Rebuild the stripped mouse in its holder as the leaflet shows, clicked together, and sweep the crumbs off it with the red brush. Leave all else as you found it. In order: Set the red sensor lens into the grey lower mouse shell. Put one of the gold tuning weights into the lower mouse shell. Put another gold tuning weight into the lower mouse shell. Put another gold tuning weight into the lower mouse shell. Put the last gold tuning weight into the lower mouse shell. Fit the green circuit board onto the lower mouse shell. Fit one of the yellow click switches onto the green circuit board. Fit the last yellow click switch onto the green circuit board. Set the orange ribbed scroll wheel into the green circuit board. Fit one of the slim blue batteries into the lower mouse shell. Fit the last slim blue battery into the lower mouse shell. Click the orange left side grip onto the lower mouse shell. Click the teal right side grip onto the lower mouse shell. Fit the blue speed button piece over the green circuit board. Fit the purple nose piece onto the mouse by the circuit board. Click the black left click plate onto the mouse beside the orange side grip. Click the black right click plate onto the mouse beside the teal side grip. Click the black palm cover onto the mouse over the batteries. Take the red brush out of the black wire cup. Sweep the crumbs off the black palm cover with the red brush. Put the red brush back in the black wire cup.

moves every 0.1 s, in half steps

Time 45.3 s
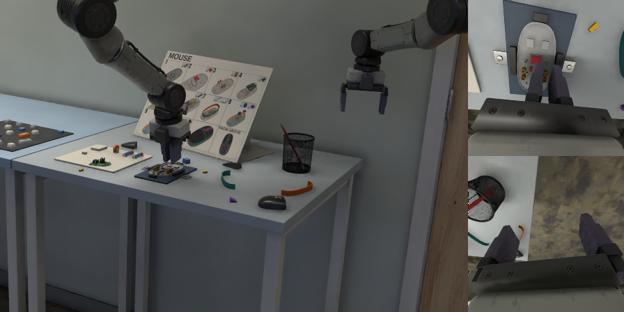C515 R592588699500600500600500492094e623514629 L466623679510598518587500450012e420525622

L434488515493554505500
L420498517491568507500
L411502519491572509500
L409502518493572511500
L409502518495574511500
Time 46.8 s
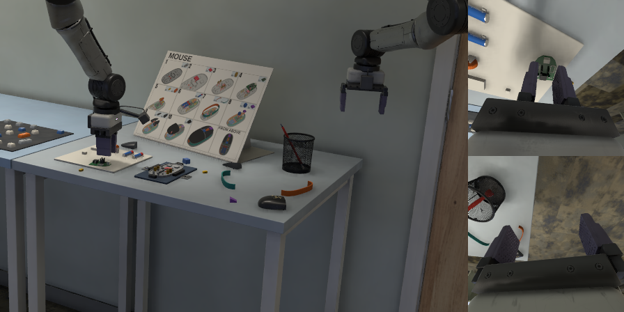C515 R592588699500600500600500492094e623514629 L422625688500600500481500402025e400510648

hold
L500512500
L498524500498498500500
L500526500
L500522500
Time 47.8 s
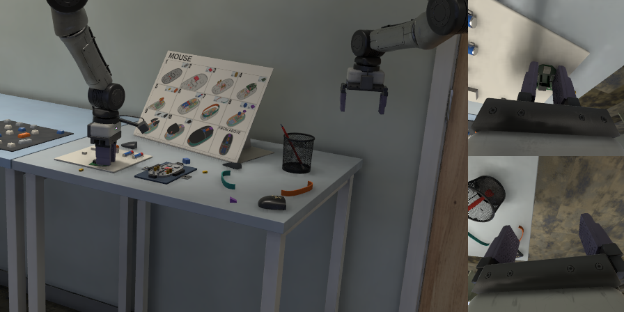C515 R592588699500600500600500492094e623514629 L421631688500600500482500402025e403515650

L500500500500500500475
hold
hold
hold
hold
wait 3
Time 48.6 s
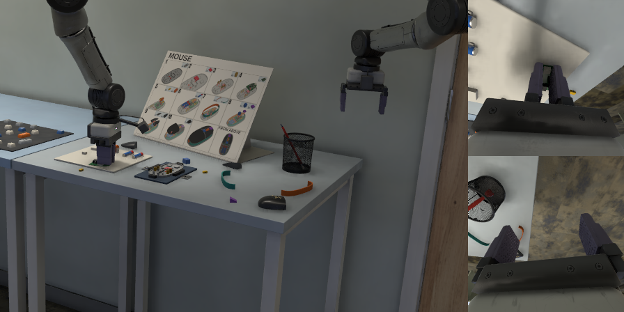C515 R592588699500600500600500492094e623514629 L421631688500600500482500402013e403515650

L500478500
L506458501500496500500
L526452501500476500500
L556458502500454500500
L584476501500434500500
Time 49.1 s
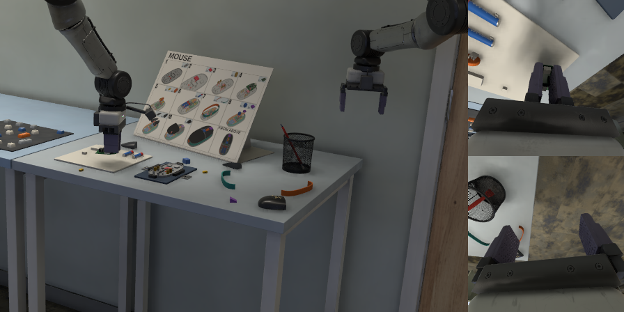C515 R592588699500600500600500492094e623514629 L428622688500600500500500400013e401511645

L602492501500420500500
L610500502500414500500
L608502502500412500500
L604502501502414500500
L599502501502420500500
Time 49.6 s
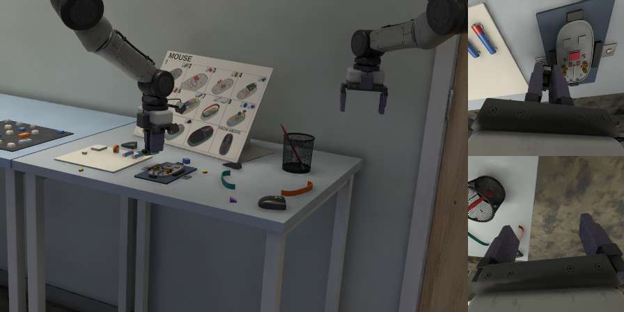C515 R592588699500600500600500492094e623514629 L456621689500600500571500430013e414525639

L572514500500440500500
L544526501500464500500e540532500
L518524502500484500500
L504514502
L498506500
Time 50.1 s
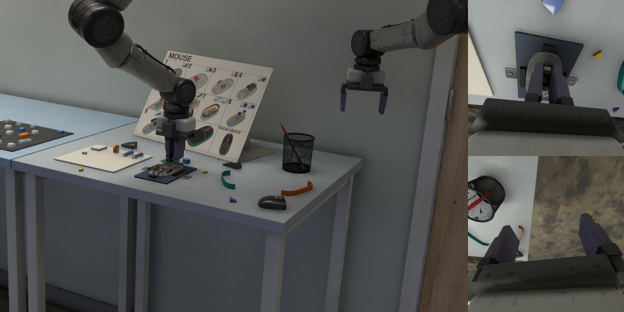C515 R592588699500600500600500492094e623514629 L467625689500600500590500455013e423533638

L500502500500500500500
hold
hold
hold
L500504500
L500508500
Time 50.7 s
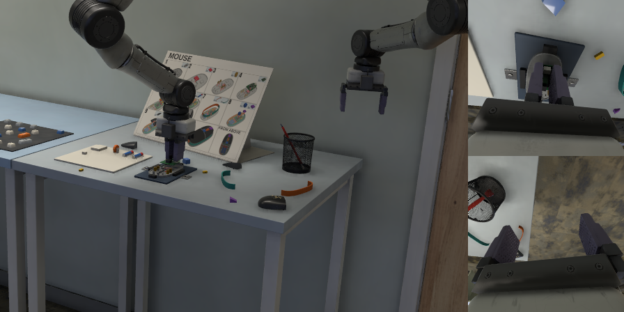C515 R592588699500600500600500492094e623514629 L467626689500600500590500456013e424533638

L500512500
L500514500
L500514500
L500512500
L498510500
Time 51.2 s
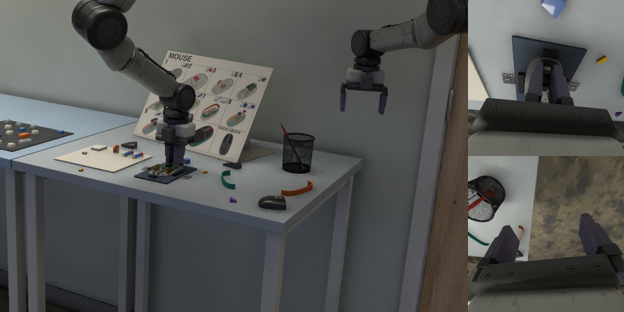C515 R592588699500600500600500492094e623514629 L467629689500600500590500455013e425534639

L498514500
L498520500
L498522498
L498522498
hold
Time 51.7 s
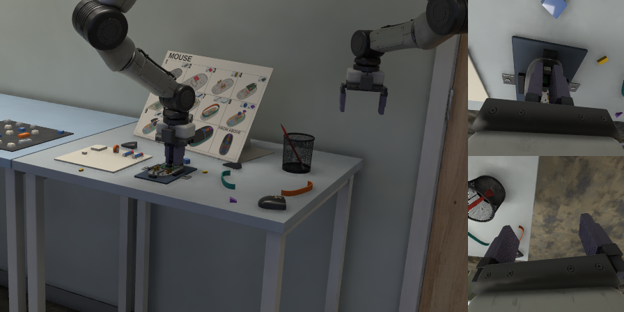C515 R592588699500600500600500492094e623514629 L467629689500600500590500456013e426534639

hold
L500512498
L500504498500500500510
L500502498500500500507
hold
hold
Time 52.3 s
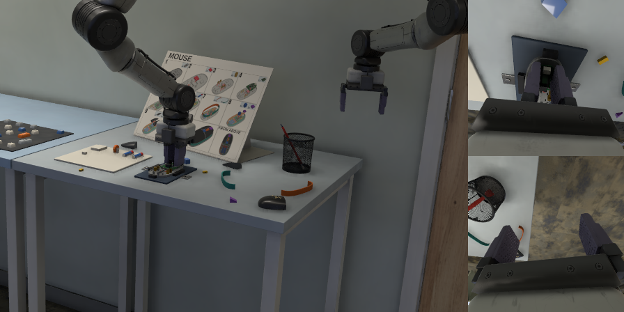C515 R592588699500600500600500492094e623514629 L467629689500600500590500455022e425534639

L500500500
hold
hold
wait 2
L500480500
L502462500500496500514
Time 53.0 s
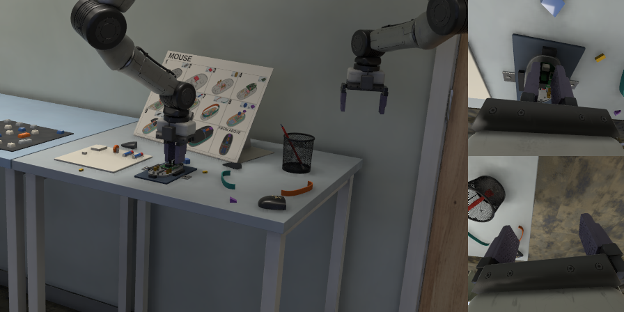C515 R592587699500600500600500492094e623514629 L468626689500600500590500456020e425534638

L515464496500480500500
L533476490500462500500
L552488486500444500500
L558496484500432500500
L562500483500426500500
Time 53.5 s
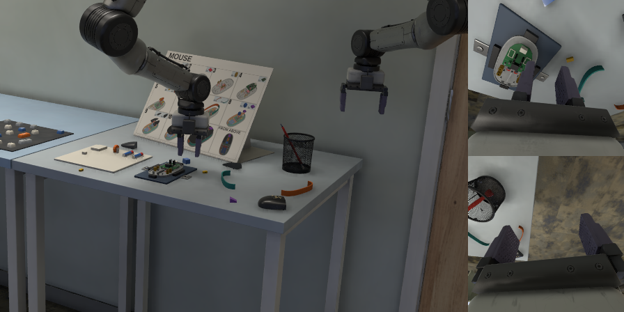C515 R592587699500600500600500492094e623514629 L479622686500600500600500502034e432536631

L560502480500428500500
L554502484500436500500e562518467
L544506487500446500500e553514476
L527522493500468500500
L513534495500486500500
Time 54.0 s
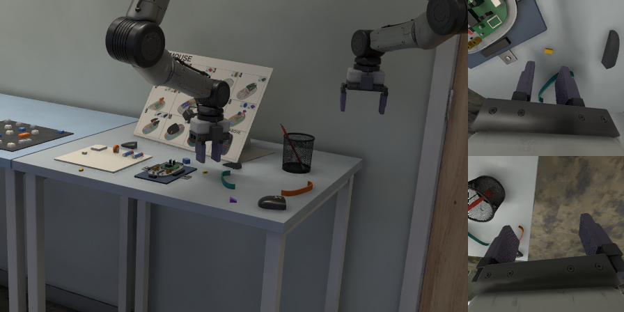C515 R592588699500600500600500492094e623514629 L490625682500600500588500547034e448541623

L502524500
hold
hold
hold
hold
L500512500
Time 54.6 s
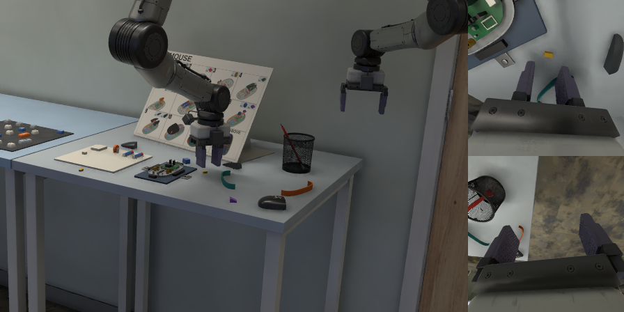C515 R592588699500600500600500492094e623514629 L490627683500600500588500548034e449542624

L500524502
L502526502500502500500
L500520500
L500514500
L500510500
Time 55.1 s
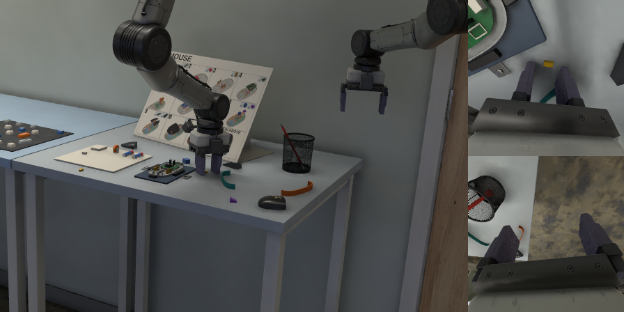C515 R592588699500600500600500492094e623514629 L491633683500600500588500547034e451543626

hold
hold
L500500498500500500466
L500502498
hold
hold
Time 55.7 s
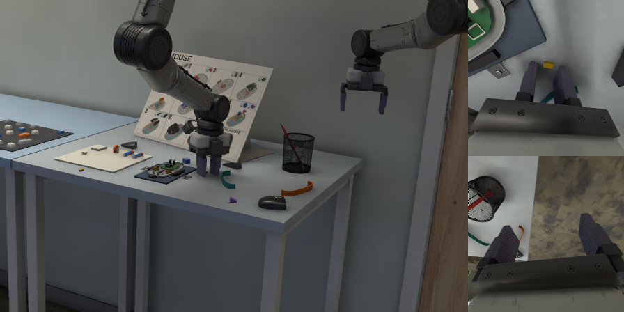C515 R592588699500600500600500492094e623514629 L491633683500600500588500547024e452543626

hold
hold
hold
hold
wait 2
L500478500
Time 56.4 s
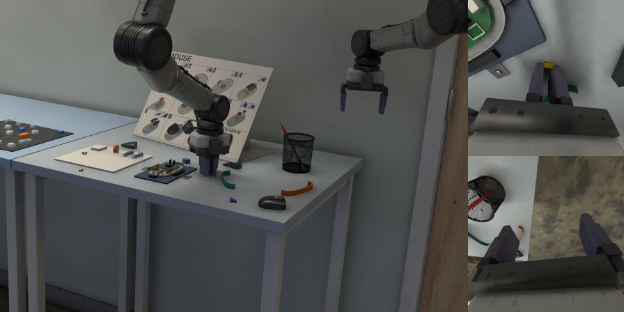C515 R592588699500600500600500492094e623514629 L491633683500600500588500547011e452543626

L500456498
L499446488487500493500
L503446476471500485500
L503464458452500475500
L507484440435498467500
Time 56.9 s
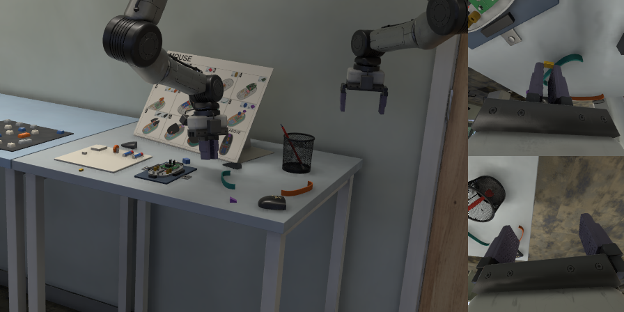C515 R592588699500600500600500492094e623514629 L491621675515595474588500547011e446541624

L507490434426500462500
L507490438426500462500
L504490444431500464500
L503492450439500467500
L504514464456500477500
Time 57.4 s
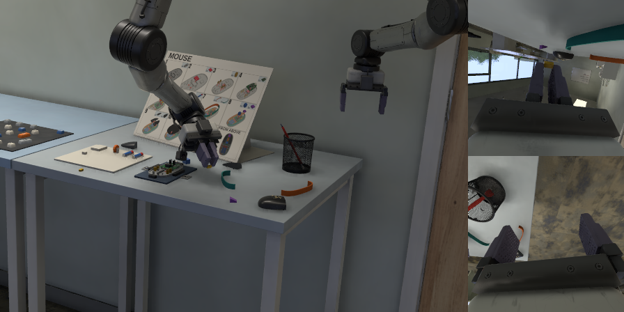C515 R592588699500600500600500492094e623514629 L493619661539557428588500548011e448544634

L502538480475500487500
L501542492489500495500
L498534498
L498524500
L500518500
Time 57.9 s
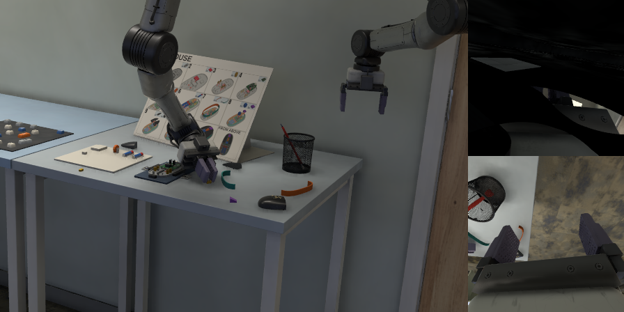C515 R592588699500600500600500492094e623514629 L493628658543545422588500548011e454547642

L500512500
hold
hold
L500500500500500500514
hold
hold
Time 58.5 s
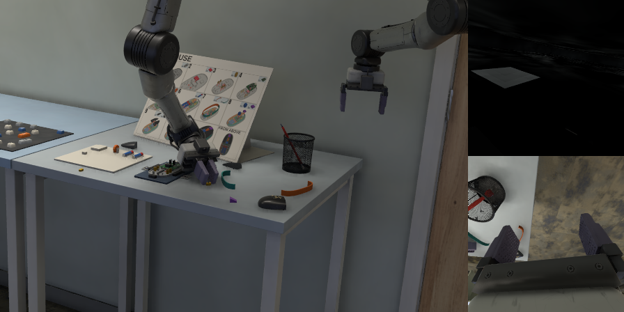C515 R592588699500600500600500492094e623514629 L493629658542545422588500548021e455547643

hold
hold
hold
L500474500
L500452500504500502496
L496454502521500510500
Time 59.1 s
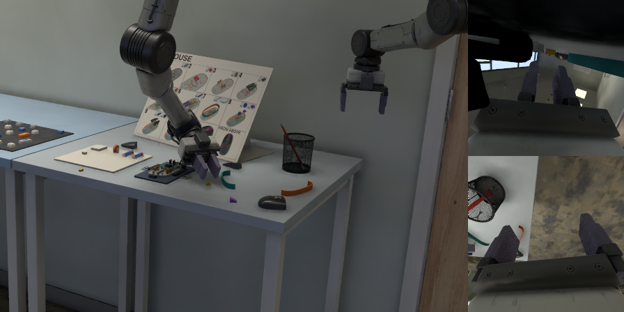C515 R592587699500600500600500492094e623514629 L493624658542547422588500548025e452546639

L495466508540500520500e452474438
L495484511555500530500
L493504513565500533500
L492512515569500536500
L490510517571500536500
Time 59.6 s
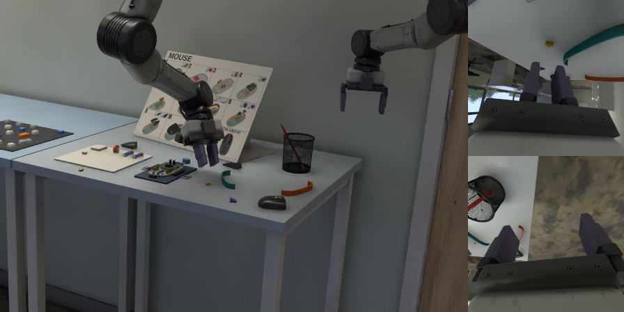C515 R592588699500600500600500492094e623514629 L491621661522588458588501548021e443539621

L490508517567500533500
L492508515557500528500
L495522511536500520500
L497534506519500510500
L500526502
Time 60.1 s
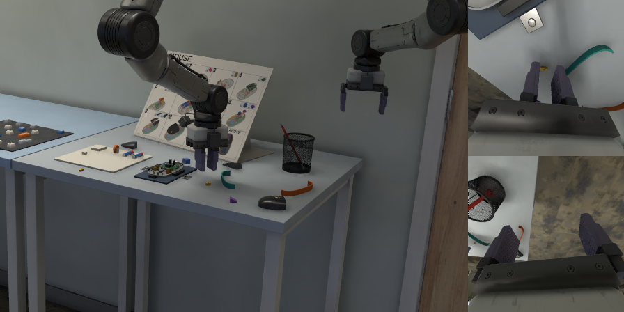C515 R592588699500600500600500492094e623514629 L489624665501600498588500548021e446536611

hold
hold
hold
hold
L498514500
L500526502
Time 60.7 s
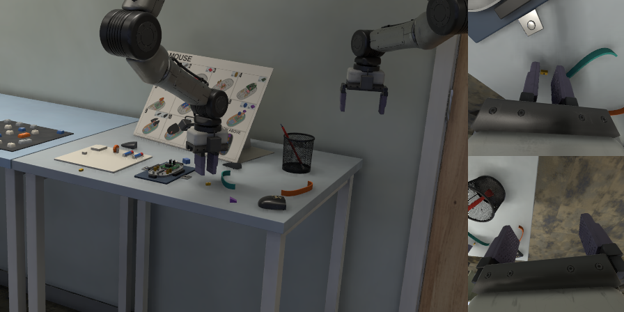C515 R592588699500600500600500492094e623514629 L489628665500600500588500548021e447536611

L500526502
L500520500
L500514498
L500508500
L500504500
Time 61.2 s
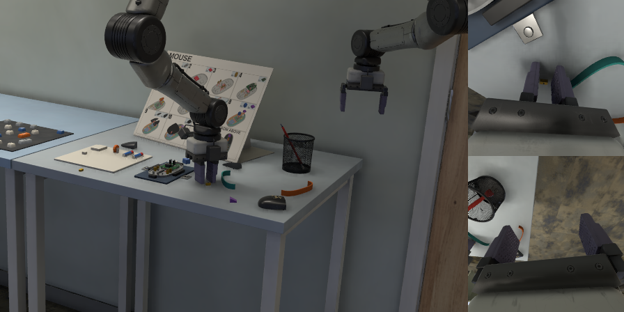C515 R592588699500600500600500492094e623514629 L489633665500600500588500548021e449538613

hold
L500500500
L500500500500500500478
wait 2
L500502500
hold
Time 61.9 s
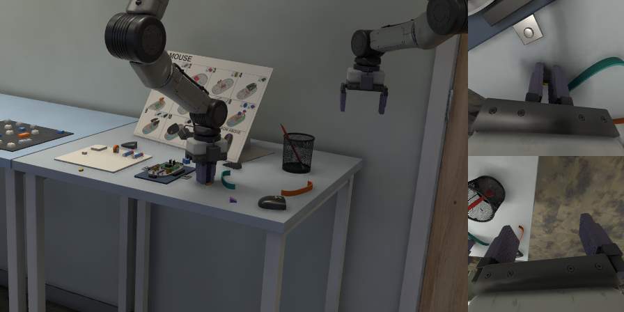C515 R592588699500600500600500492094e623514629 L489633665500600500588500548012e449538613

hold
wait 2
L500480500
L498456502
L489444509500494500500
L476446519500486500500e475486493
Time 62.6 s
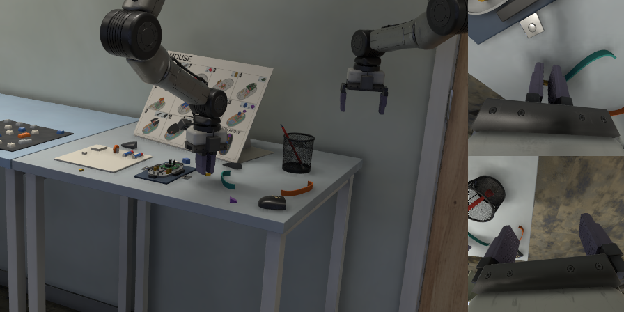C515 R592588699500600500600500492094e623514629 L488625666500600500587500549011e447536610

L453468543500472500500e475492507
L429490563500458500500e482502520
L420498570500454500500e487506527
L420500568500454500500e489508529
L424500566500456500500
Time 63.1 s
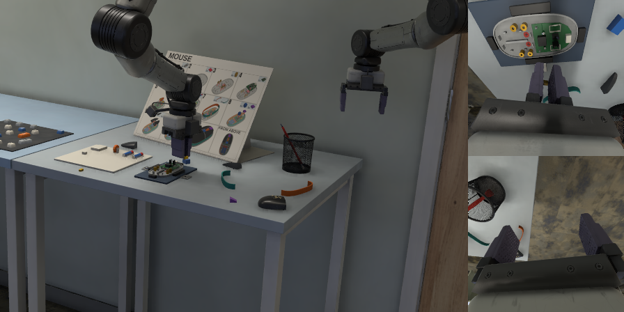C515 R592587699500600500600500492094e623514629 L470621681500600500564500577011e441536615

L433502559500460500500
L453514539500472502500
L474528521500484502500
L491524509
L498514504
